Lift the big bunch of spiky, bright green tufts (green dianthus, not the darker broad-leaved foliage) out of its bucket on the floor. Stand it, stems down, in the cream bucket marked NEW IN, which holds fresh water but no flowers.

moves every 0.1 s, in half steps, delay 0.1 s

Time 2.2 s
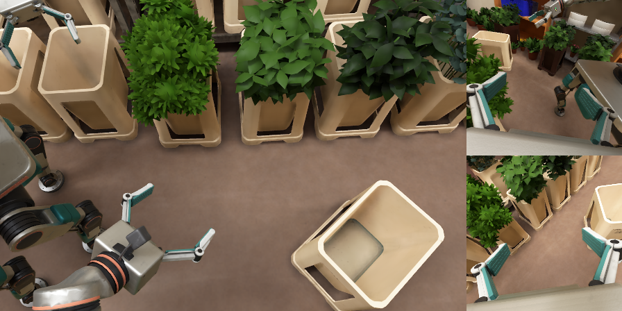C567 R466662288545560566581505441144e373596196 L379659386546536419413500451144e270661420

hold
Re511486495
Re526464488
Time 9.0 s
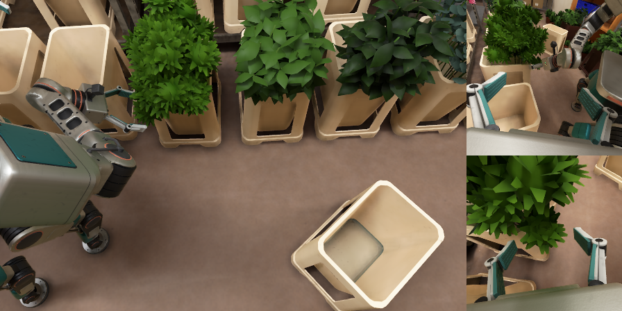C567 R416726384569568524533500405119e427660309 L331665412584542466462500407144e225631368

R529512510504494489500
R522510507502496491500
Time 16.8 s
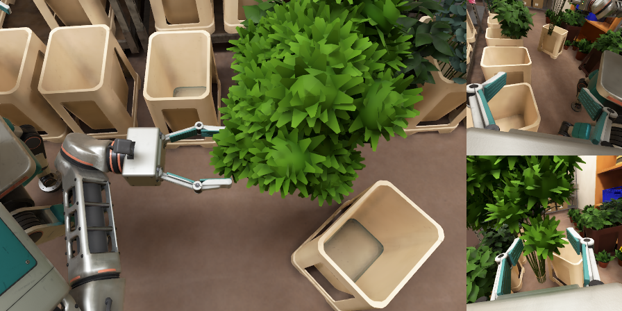C567 R491644307600506501501499400093e443628225 L331665412584542466462500407144e225631368

R602480418502506489500
R601482416502506489500
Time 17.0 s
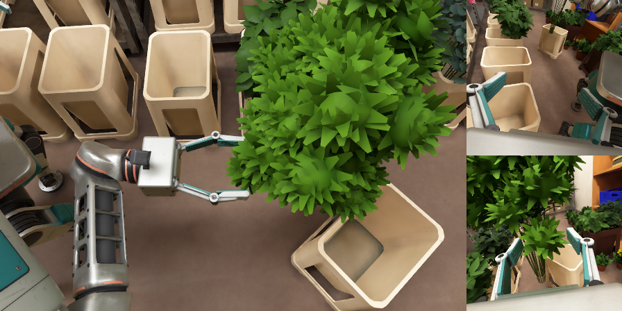C567 R499642301600505499499499400093e448618221 L331665412584542466462500407144e225631368

R601486416
R599490415502504491500
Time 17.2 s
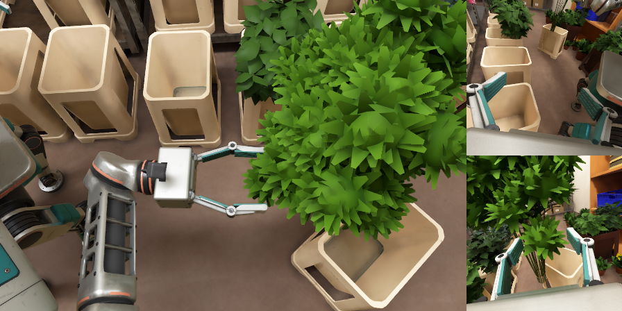C567 R507641294600504498498500400093e451607218 L331665412584542466462500407144e225631368

R597498415
R593504416
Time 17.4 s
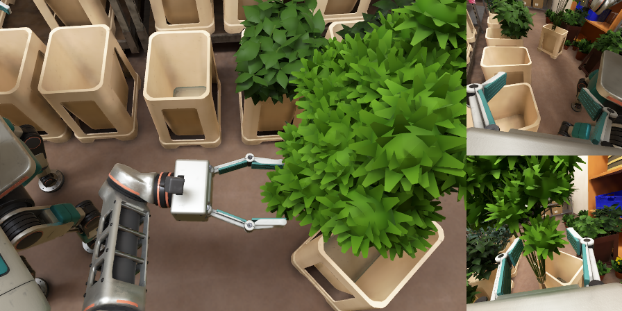C567 R514641288600503497497500400093e455595218 L331665412584542466462500407144e225631368

R589514417
R584524421501500496500
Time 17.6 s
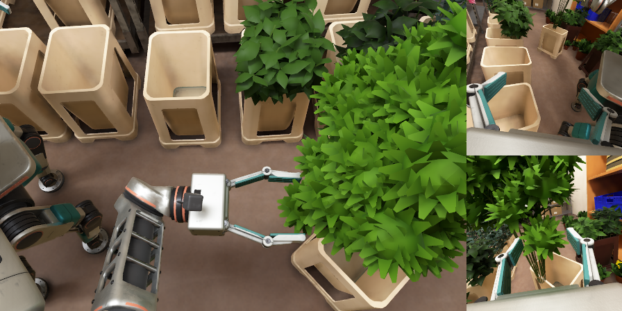C567 R522641281600502497497500400093e459585220 L331665412584542466462500407144e225631368

R575534427501500498500
R568542432502498500500
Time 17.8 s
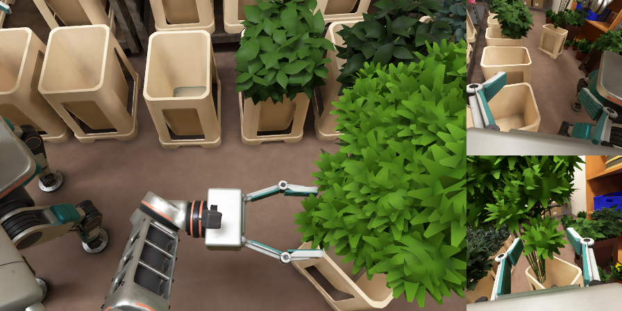C567 R528643275600502497497500400093e462578222 L331665412584542466462500407144e225631368

R556544442502498501500
R548544452502498501500
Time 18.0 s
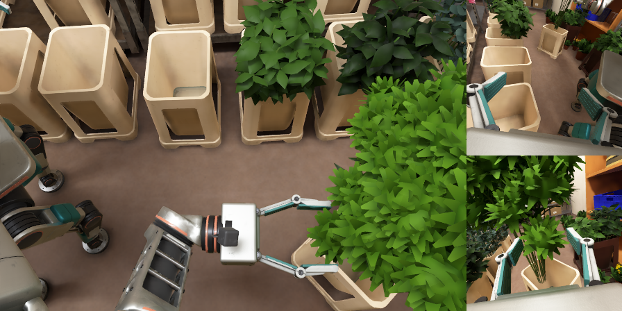C567 R534646270600503498498500400093e463576223 L331665412584542466462500407144e225631368

R536540463502498501500
R528534473502500501500
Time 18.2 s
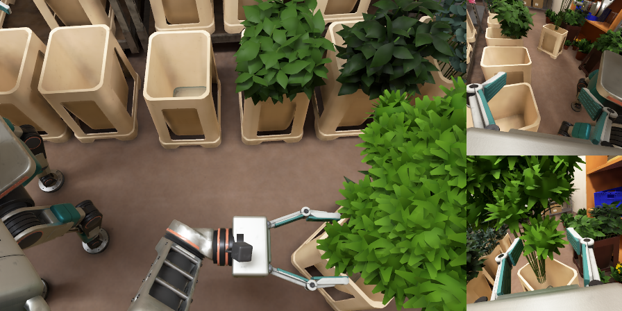C567 R538650266600504499499501400093e463576223 L331665412584542466462500407144e225631368

R518526481
R512518489502500500500
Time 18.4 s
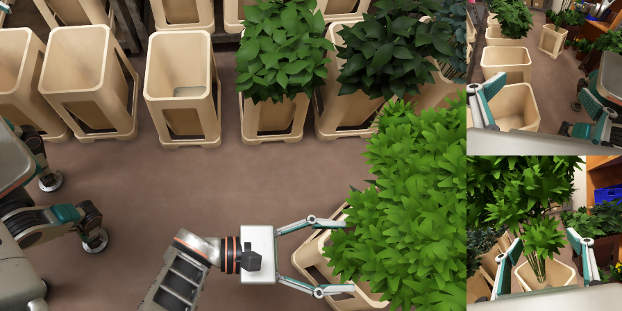C567 R541654263600506499499501400093e462577223 L331665412584542466462500407144e225631368

R506510492
hold
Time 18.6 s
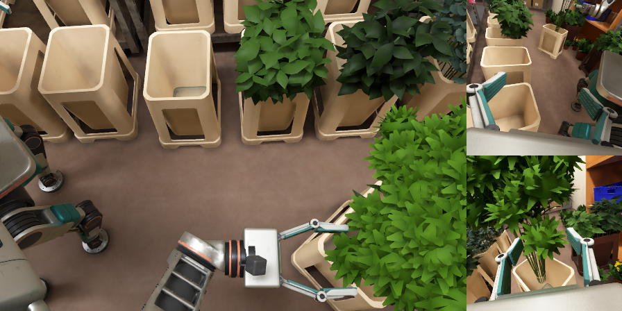C567 R542655262600507499499501400093e462578222 L331665412584542466462500407144e225631368

hold
R500496500501500494500
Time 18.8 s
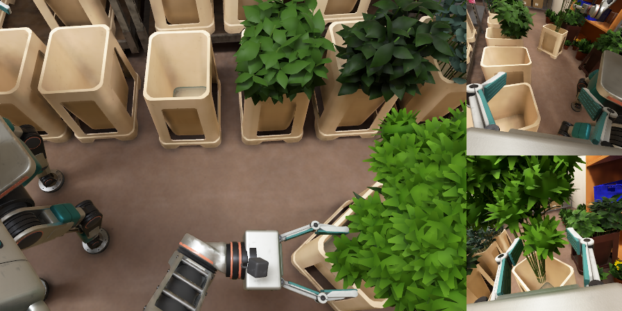C567 R542656262600508499499501400093e462578222 L331665412584542466462500407144e225631368

hold
R500496500
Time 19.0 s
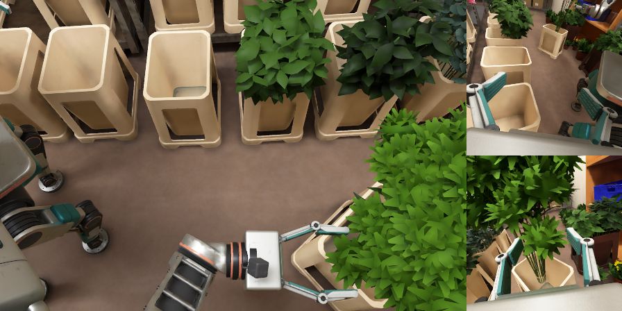C567 R542656262600508499499501400093e462579222 L331665412584542466462500407144e225631368

R500498500
R500506500
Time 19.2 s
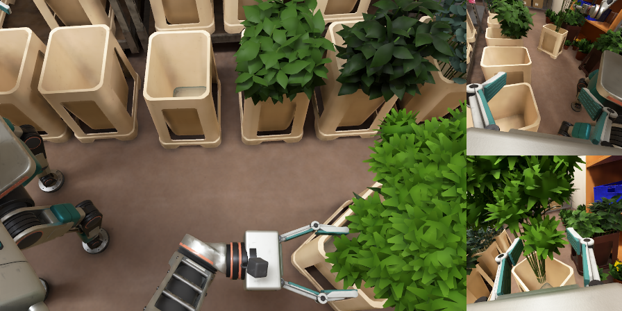C567 R542656262600507499499500400093e461579222 L331665412584542466462500407144e225631368

R498516500
R496536501
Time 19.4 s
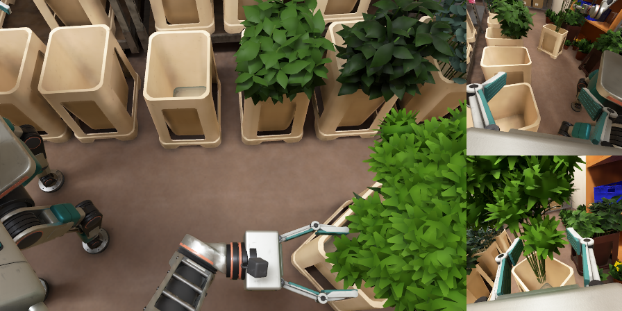C567 R542657262600507499499500400093e461580221 L331665412584542466462500407144e225631368

R493556504
R493580504
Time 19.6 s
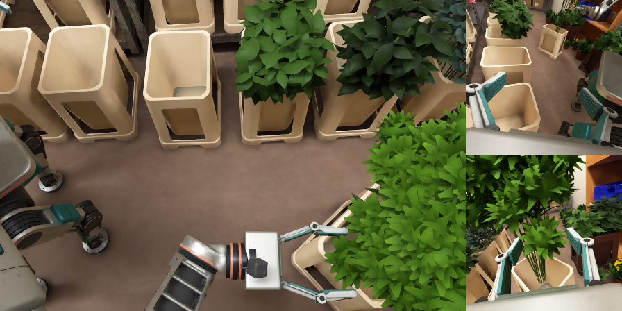C567 R542659262600507499499500400093e460583220 L331665412584542466462500407144e225631368

R489600505503500493500e442636481
R487614505e441642495
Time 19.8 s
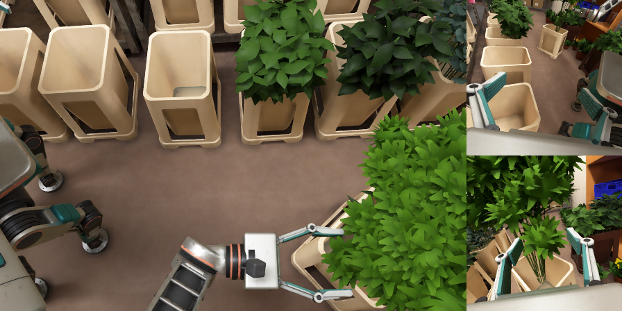C567 R542664262600507499499500400093e456592217 L331665412584542466462500407144e225631368

R486624510e446640513
R486628511e449634527
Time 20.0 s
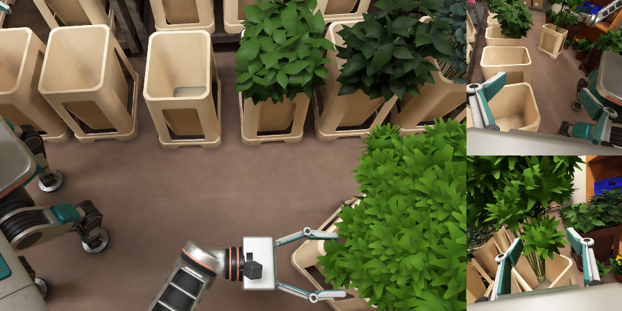C567 R541673262600505500500500400093e451603216 L331665412584542466462500407144e225631368

R484630512e451626536
R484630510e456620547
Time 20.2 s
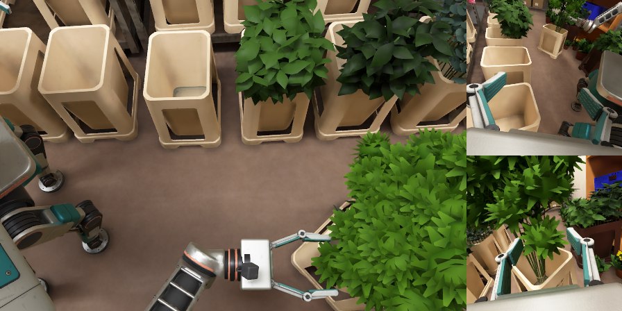C567 R540683262600505500500500400093e447614218 L331665412584542466462500407144e225631368

R484628510e458612555
R486618510e463600560
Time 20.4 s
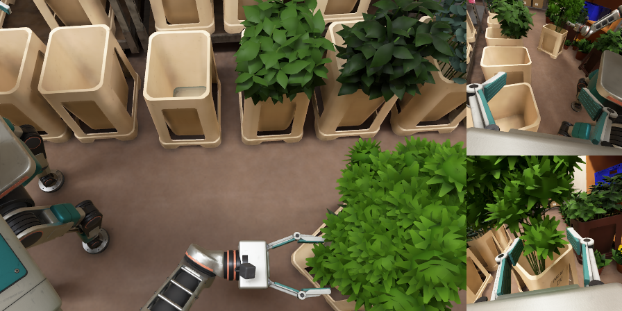C567 R539694263600505500500500400093e444623221 L331665412584542466462500407144e225631368

R488606509e470586563
R489592507e473572560
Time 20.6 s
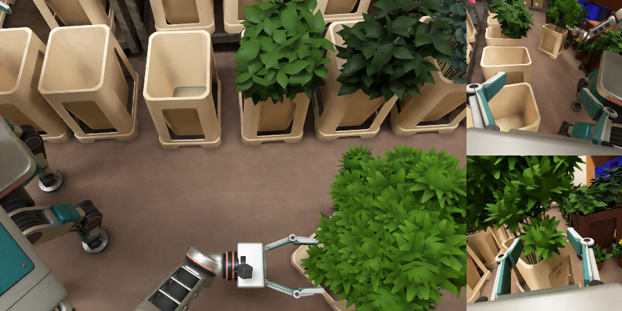C567 R538703264600505500500500400093e441632226 L331665412584542466462500407144e225631368

R493576506501500496500
R495560503
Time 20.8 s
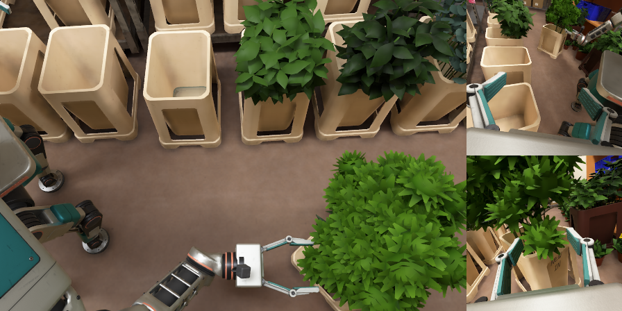C567 R537711264600505500500500400093e439638231 L331665412584542466462500407144e225631368

R494548501
R494540501
